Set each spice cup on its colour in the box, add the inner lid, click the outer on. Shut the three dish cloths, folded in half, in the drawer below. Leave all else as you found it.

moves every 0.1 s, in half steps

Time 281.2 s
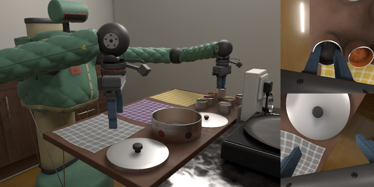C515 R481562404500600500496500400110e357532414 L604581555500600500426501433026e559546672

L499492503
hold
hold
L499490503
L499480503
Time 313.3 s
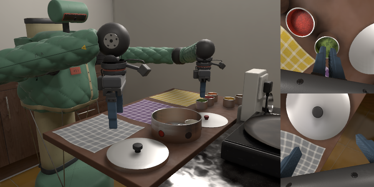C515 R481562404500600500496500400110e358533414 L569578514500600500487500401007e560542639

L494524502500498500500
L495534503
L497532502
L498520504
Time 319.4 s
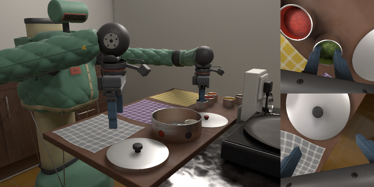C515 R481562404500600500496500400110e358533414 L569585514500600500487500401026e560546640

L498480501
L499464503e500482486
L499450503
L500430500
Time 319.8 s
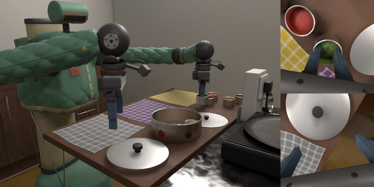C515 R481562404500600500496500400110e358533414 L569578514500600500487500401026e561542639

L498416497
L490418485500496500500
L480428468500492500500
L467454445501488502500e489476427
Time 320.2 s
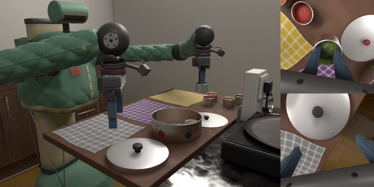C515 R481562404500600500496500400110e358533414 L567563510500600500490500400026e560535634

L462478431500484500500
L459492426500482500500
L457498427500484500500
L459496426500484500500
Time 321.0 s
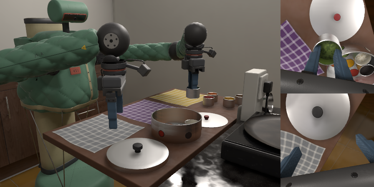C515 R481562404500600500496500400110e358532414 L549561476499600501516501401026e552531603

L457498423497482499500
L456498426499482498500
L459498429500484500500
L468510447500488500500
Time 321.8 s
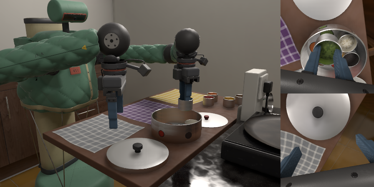C515 R482562404500600500496500400110e358532414 L539566458500600500530501405026e542533583

hold
hold
hold
hold
hold
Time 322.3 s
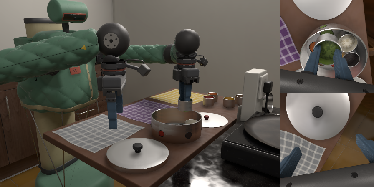C515 R481562404500600500496500400110e358532414 L539567457499600500530500405026e542533583

L501496504
hold
hold
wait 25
L499508506e494504487
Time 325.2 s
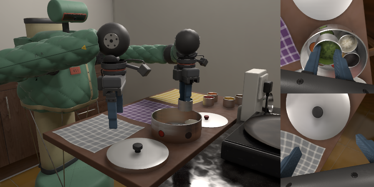C515 R481562404500600500496500400110e358532414 L539567458499600500530500405026e542533583

L497520507499500498500
L499528506
L498524504
L499516503
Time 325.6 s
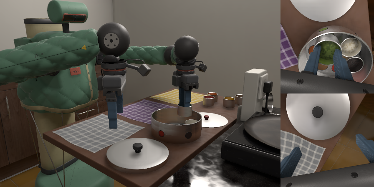C515 R481562404500600500496500400110e358533414 L539573458500600500530500405026e543535584

L499502503
hold
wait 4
L499498503
L499500503
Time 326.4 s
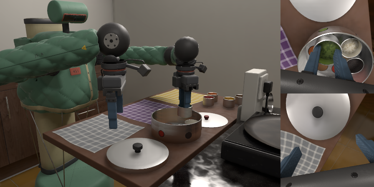C515 R481562404500600500496500400110e358533414 L539573458500600500530500405026e543536584

L499504503
L499508503
L499508503
L499508503
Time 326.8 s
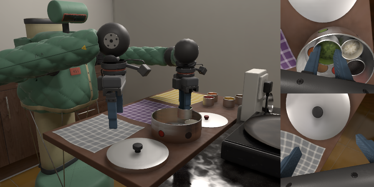C515 R481562404500600500496500400110e358533414 L539575458500600500530500405026e543537584

L499508503
L498510504
L498508504
L499508503
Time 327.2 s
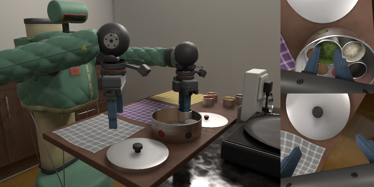C515 R481562404500600500496500400110e358533414 L539578458500600500530500405026e543538584

L499508503
L498508501
L498508501
L499508503
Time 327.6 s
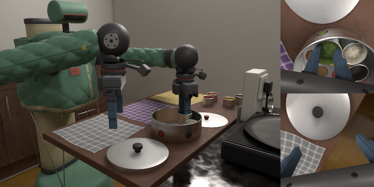C515 R481562404500600500496500400110e358533414 L539580458500600500530500405026e543540584

L499508503
L499508503
L499508503
L499508503
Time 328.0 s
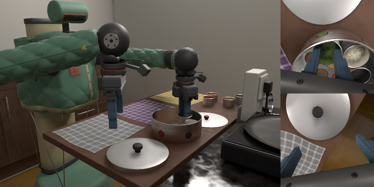C515 R481562404500600500496500400110e358533414 L539583458500600500530500405026e544541585

L499508503500502500500
L499506503
L499504503
L499496503
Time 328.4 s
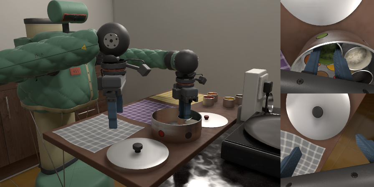C515 R481562404500600500496500400110e358533414 L539584458500600500529500404026e544542585

hold
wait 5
L499496503500500500490
L499496503500500500490
L499496503500500500486
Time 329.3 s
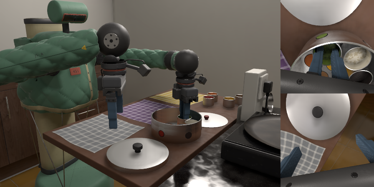C515 R481562404500600500496500400110e358533414 L539584458500600500529500404016e544542585

hold
hold
hold
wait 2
L497490502
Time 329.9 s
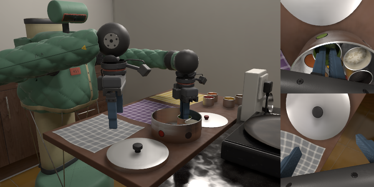C515 R481562404500600500496500400110e358533414 L539584458500600500529500404008e543542585

L497480502
L499464503
L503448505
L510434515500502500500
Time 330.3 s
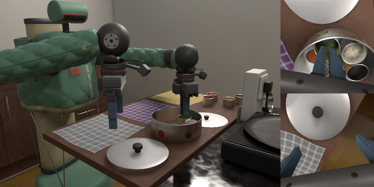C515 R481562404500600500496500400110e358533414 L539578458500600500529500404008e543539584

L523430526500506500500
L541452542500514500500e511480524
L557476558500518500500e520494540
L564492565500520500500e523506547
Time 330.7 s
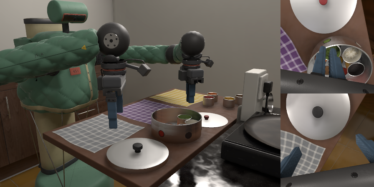C515 R481562404500600500496500400110e358533414 L547569466500600500521500402008e547534592

L564496565500520500500e522506546
L564496565500520500500
L561496565500520500500
L563498564500520500500
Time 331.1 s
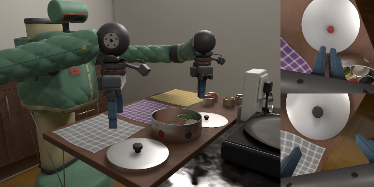C515 R481562404500600500496500400110e358533414 L560568479500600500507500400008e553535604

L567498566500520500500
L564498565500520500500e514502541
L564496565500520500500
L564494565500520500500
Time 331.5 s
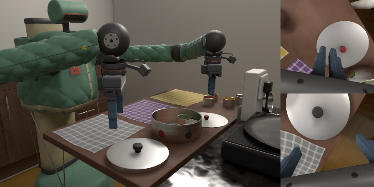C515 R482562404500600500496500400110e358532414 L573569491500600500494500400008e556535616

L561498565500518500500
L565498567500520500500
L564496565500520500500
Re514506500 L565496567500520500500e507500534
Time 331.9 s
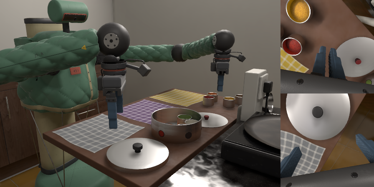C515 R481562404500600500496500400110e358533414 L588568505500600500478500402008e559536627

L563498564499520498500e506500530
L564504565501520497500e504506531
L558514560502518499500e503512525
L540528541500512500500e503518508
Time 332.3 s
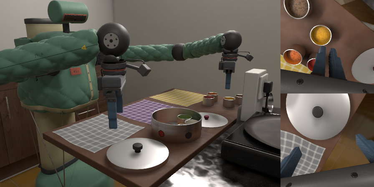C515 R481562404500600500496500400110e358533414 L601570518500600500464500407008e560536637

L519540521e502528499
L502536506e500526490
L499524503e500516486
L499506503
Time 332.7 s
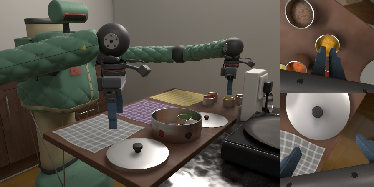C515 R481562404500600500496500400110e358533414 L603577520500600500462500407008e561539639

hold
hold
hold
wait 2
L498498501
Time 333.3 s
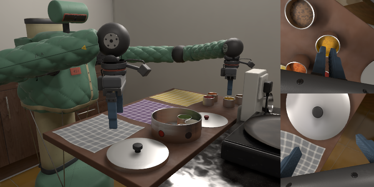C515 R481562404500600500496500400110e358533414 L603578520500600500462500407008e561539639

L497498499
hold
hold
hold
L499500503
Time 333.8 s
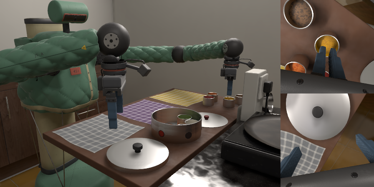C515 R481562404500600500496500400110e358533414 L603578520500600500462500407008e561539639

L499506503500502500500
L499514503
L499520503
L499524503
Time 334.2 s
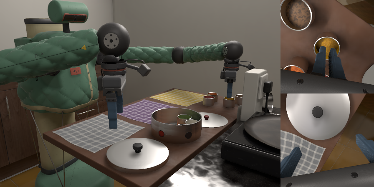C515 R481562404500600500496500400110e358533414 L603581520500600500462500408008e561541639

L499524503
L499518503
L499510503
hold
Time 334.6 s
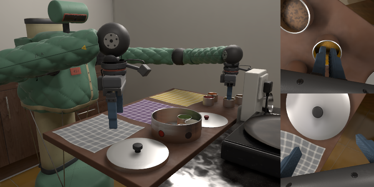C515 R481562404500600500496500400110e358533414 L603585520500600500462500408008e561543639

hold
hold
L499498503500500500525
hold
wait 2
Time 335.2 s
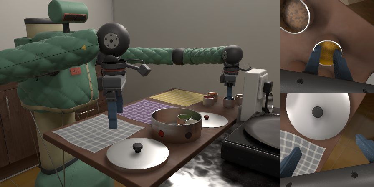C515 R481562404500600500496500400110e358533414 L603586520500600500462500408025e560544639

hold
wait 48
L499490503
L499480503
L499462503
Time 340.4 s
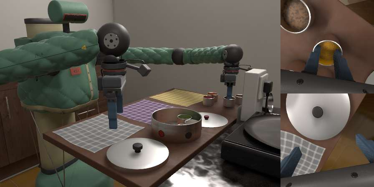C515 R482562404500600500496500400110e358533414 L603584520500600500462500408026e560543639

L497446502
Re514502500 L497428502e499470477
L494416499e496462473
L484414487500502500500e496462462
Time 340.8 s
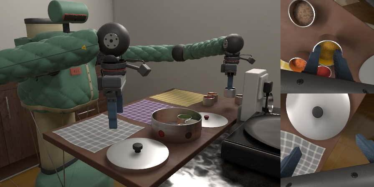C515 R481562404500600500496500400110e358533414 L603571520500600500462500408026e560536638

L468430471e493476454
L452454455500504500500e492484445
L441482446e491496441
L435492438498504501500
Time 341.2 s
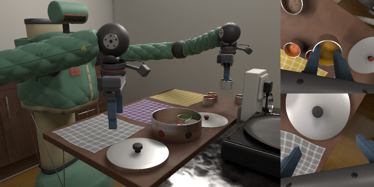C515 R481562404500600500496500400110e358533414 L596561513500600500460500409026e559531631

L435494440498504501500
L433498442500504500500
L435496440500504500500
L434496439500506500500e482500432
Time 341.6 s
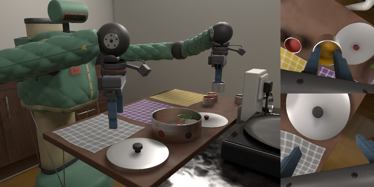C515 R482562404500600500496500400110e358532414 L582561500500600500457500410026e557532620

L434498439e481500433
L434496439498504501500e480502431
L435496440498504501500e478504425
L434496439500504500500e474504423
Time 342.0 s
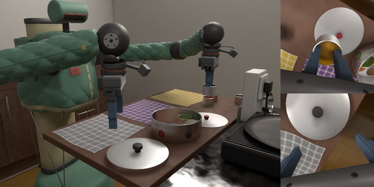C515 R481562404500600500496500400110e358533414 L569561486500600500454500411026e554531609

L434496439500504500500e472504427
L435494440498504501500e471502430
L436496442498504501500
L435496440500506500500
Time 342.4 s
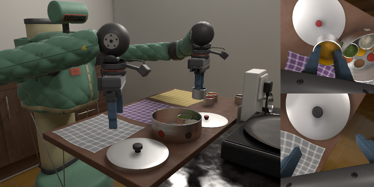C515 R481562404500600500496500400110e358533414 L554561471499600500451500413026e549530596

L434498439
L437496439499504498500
L434496439497504499500e459498426
L435496440498504501500
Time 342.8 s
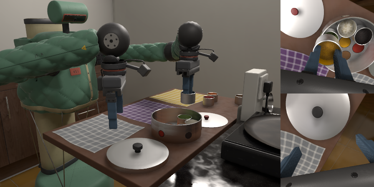C515 R481562404500600500496500400110e358533414 L540561458500600500448500414026e542529583

L437500444500504500500
L452514458500504500500
L469522473
L485524489
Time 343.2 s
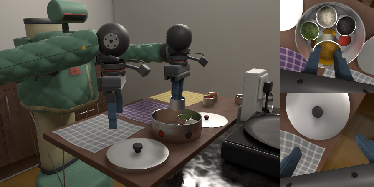C515 R481562404500600500496500400110e358533414 L530564448499600500446500416026e536530573

L494516499
L499506503
hold
hold
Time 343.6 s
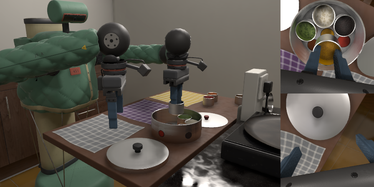C515 R481562404500600500496500400110e358532414 L529566448499600500446500416026e536532573

hold
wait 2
L501496504
L499496506
hold
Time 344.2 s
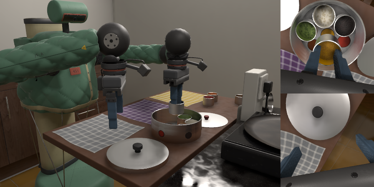C515 R481562404500600500496500400110e358532414 L529566448499600500446500416027e536532573

hold
L499496503
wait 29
L499510503
L498522501499502498500
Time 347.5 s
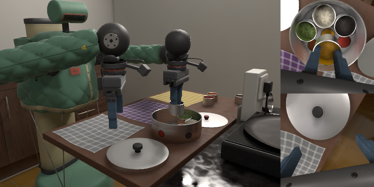C515 R481562404500600500496500400110e358532414 L529567448499600500446500416027e536532573

L498530501
L498528501e492518488
L499516503
hold
